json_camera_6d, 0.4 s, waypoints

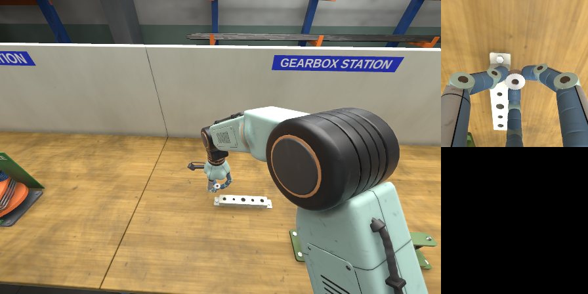R -14 156 687, 0 75 66, 50 -57 65, 21, tips 0 -17 146, 16 10 146, -17 9 145. Base. Camera 645, 0 -75 -66
{"arm": {"position": [-0.014, 0.156, 0.687], "rotation": [-0.867, -0.331, 0.372, 0.498, -0.575, 0.649], "gripper": 0.021, "thumb": [0.000, -0.017, 0.146], "index": [0.016, 0.010, 0.146], "middle": [-0.017, 0.009, 0.145]}, "base": [0.000, 0.000, 0.000]}

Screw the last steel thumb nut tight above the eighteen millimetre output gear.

{"arm": {"position": [0.099, 0.167, 0.646], "rotation": [-0.996, -0.056, 0.074, 0.093, -0.660, 0.745], "gripper": 0.006, "thumb": [0.000, -0.009, 0.142], "index": [0.004, 0.003, 0.140], "middle": [-0.005, 0.003, 0.139]}, "base": [0.000, 0.000, 0.000]}
